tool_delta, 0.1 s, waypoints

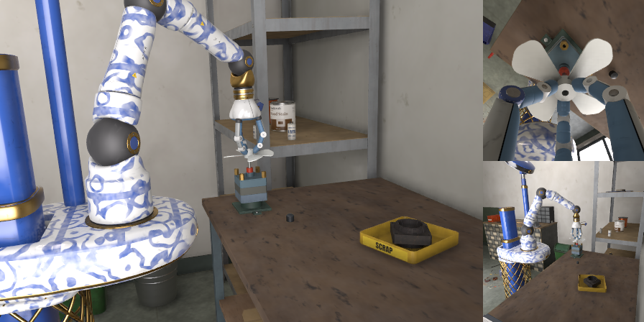R 7 237 1248, 3 100 0, 48 -2 -88, 20, tips 0 -16 146, 17 10 147, -15 9 146. Base. Camera 420, -1 21 98, 100 5 0

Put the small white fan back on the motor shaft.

R500500514500500500486t500522487i470483479m527486482 B500500500
